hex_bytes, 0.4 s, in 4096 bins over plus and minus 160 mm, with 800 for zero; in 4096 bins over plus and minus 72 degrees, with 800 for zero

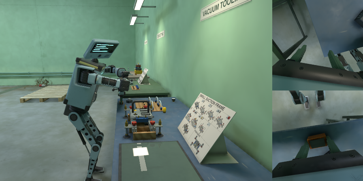R -165 507 1831, -1 100 0, -16 0 99, 56. L -134 440 2080, 1 100 -1, -45 0 -89, 74. Base. Camera 529, 0 20 98, 100 1 0

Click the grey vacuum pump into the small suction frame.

7F175C70280080080096580F81580080080080052D800800800
